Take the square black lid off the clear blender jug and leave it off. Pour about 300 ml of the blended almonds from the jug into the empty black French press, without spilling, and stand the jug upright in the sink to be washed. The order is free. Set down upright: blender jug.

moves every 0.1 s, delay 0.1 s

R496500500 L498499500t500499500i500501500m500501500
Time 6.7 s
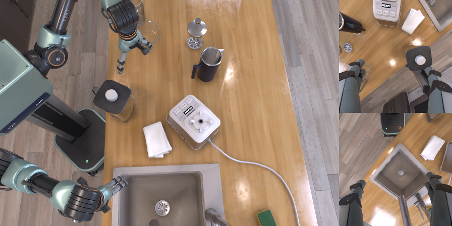C573 R445713240500600500570500572126t500425646i512574647m488574647e373678265 L467699365500600500430500428126t500575645i512426647m488426647e422658429

L496501499500499500500t500491500i500509500m500509500
R497499501 L493505496501498501500t500488500i500512500m500512500
R497499501 L488511492502495503500t500489500i500511500m500511500
L484516488503492504500t500491500i500511500m500511500
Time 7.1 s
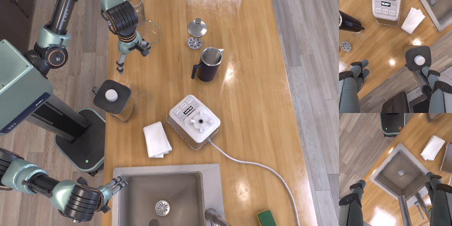C573 R445712240500600500570500572126t500425646i512574647m488574647e373678265 L466701364499600501432500427112t500566646i512436647m488436647e422658428

L479522484503489505500t500493500i500511500m500511500
L475527481503487506500t500494500i500511500m500511500
L473529481503487507500t500494500i500511500m500511500
L473530482503486507500t500494500i500511500m500511500
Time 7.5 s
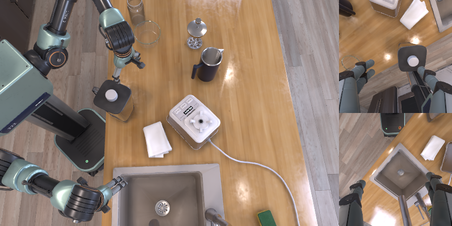C573 R445713240500600500570500572126t500425646i512574647m488574647e373678265 L457712357490599505445499416091t500557646i512448647m488448647e422654424

L473530482503486507500t500493500i500511500m500511500
L473530482503486507500t500492500i500505500m500505500
L475528483503487506500t500491500i500505500m500505500
L477525486502489506500t500491500
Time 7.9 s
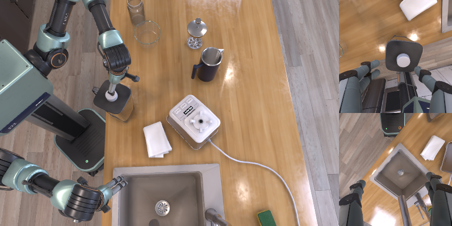C573 R445713240500600500570500572126t500425646i512574647m488574647e373678265 L445725350478597508464499407073t500549646i512458647m488458647e424649416

L482519489502491505500t500500499i500503500m500503500
L488512493501494503500t500489498i500513498m500513498
L493506496500497501500t500497500i500501500m500501500
L496502499t500489499i500506499m500506499
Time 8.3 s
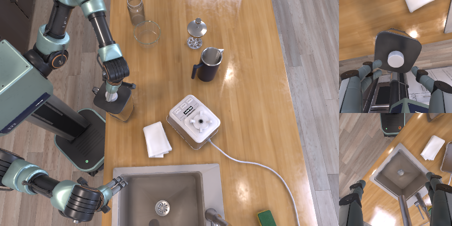C573 R445713240500600500570500572126t500425646i512574647m488574647e373678265 L439733346472596508475501403058t500541645i512466646m488466646e426645408

Lt500501501i500494501m500494501
Lt500502500
hold
hold
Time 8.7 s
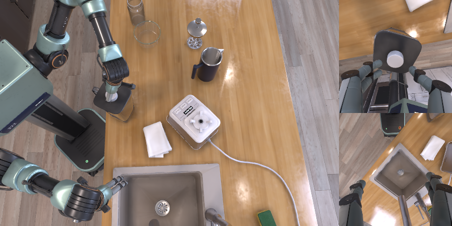C573 R445712240500600500570500572126t500425646i512574647m488574647e373678265 L439733346472596507475500403059t500539645i512462647m488462647e426645408

hold
L497498500
hold
L497498500
hold
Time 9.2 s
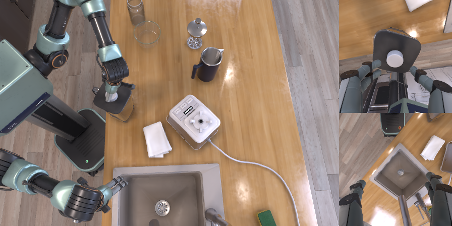C573 R445713240500600500570500572126t500425646i512574647m488574647e373678265 L439733346472596507475500403062t500540645i512461647m488461647e426644408

hold
L497505501t500499500i500501499m500501499
L495511502t500495499i500503499m500503499
L494516502t500498500i500502500m500502500
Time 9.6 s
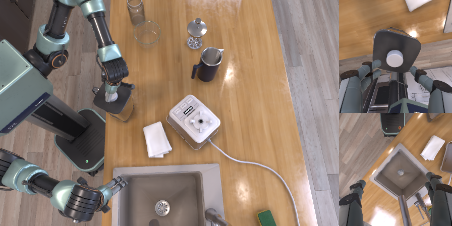C573 R445713240500600500570500572126t500425646i512574647m488574647e373678265 L438734346472596507475500403061t500540645i512461647m488461647e426645408

L494519502t500495500i500503500m500503500
L493519502t500501500i500500501m500500501
L493515502t500501500i500499500m500499500
L494511501i500499500m500499500
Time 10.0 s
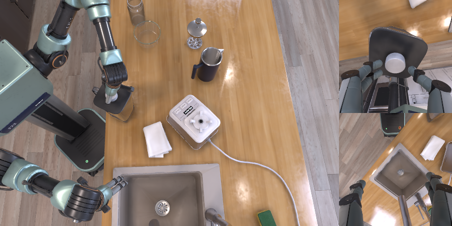C573 R445713240500600500570500572126t500425646i512574647m488574647e373678265 L436743347471596507475500403055t500536645i512464647m488464647e432651410

L495508501
hold
hold
hold
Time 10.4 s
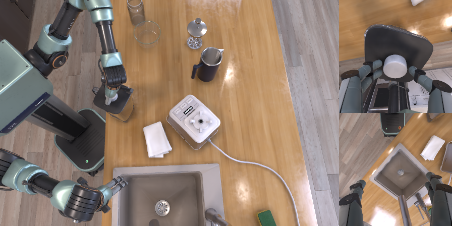C573 R445713240500600500570500572126t500425646i512574647m488574647e373678265 L435746347472596507475500403057t500538645i512463647m488463647e433652411

L498499500t500495500i500505500m500505500
hold
Li500505500m500505500
Lt500496500i500505500m500505500
Lt500496500i500505500m500505500
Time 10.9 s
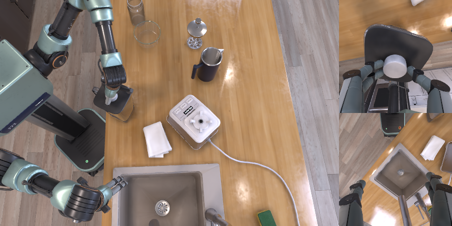C573 R445713240500600500570500572126t500425646i512574647m488574647e373678265 L435746347472596507475500403049t500534645i512467647m488467647e433652410

Lt500496500i500505500m500505500
Lt500501500i500500499m500505500
Lt500495499i500505499m500504499
Lt500482495i500514496m500513496
Lt500470489i500523493m500522493
Lt500467487i500526492m500525492
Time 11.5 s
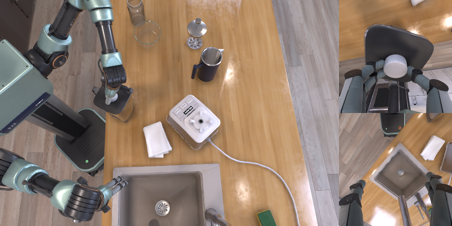C573 R445713240500600500570500572126t500425646i512574647m488574647e373678265 L435746347472596507475500403041t500530645i512471646m488473646e433652410

Li500527492m500525492
Lt500468487
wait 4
L499499501
hold
hold
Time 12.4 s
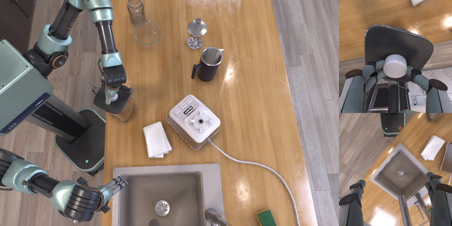C573 R445713240500600500570500572126t500425646i512574647m488574647e373678265 L435746347472596507475500403039t500529645i512471646m488473646e433652410

L498497501
L498493501
L498488500
L500483501500499500500
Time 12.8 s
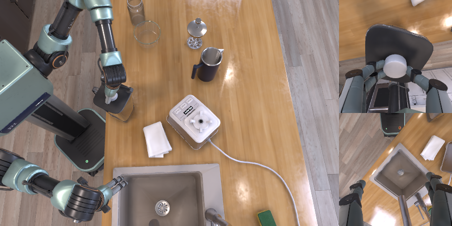C573 R445713240500600500570500572126t500425646i512574647m488574647e373678265 L435744347472596507475500403039t500529645i512471646m488473646e433652411

L506480503501497501500
L514479505501496502500
L527482509502493502500
L536487513502491503500
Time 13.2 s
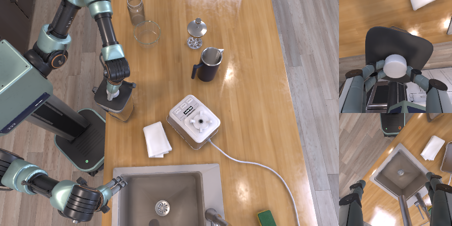C573 R444712240500600500570500572126t500425646i512574647m488574647e373678265 L440736348470595507480501402039t500529645i512471646m488473646e431652414

L543491518502489503500
L545496521501489503500
L544502524500489503500
L542508525500489503500
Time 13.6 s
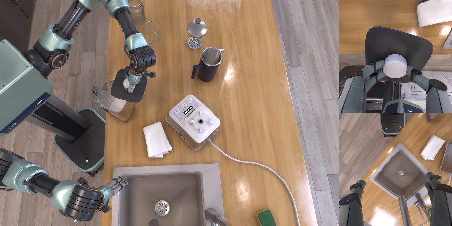C573 R445713240500600500570500572126t500425646i512574647m488574647e373678265 L459733356464593503496501400039t500529645i512471646m488473646e438666421

L540515526499488502500
L537521526499488502500
L534529525499488502500
L531535524499488501500
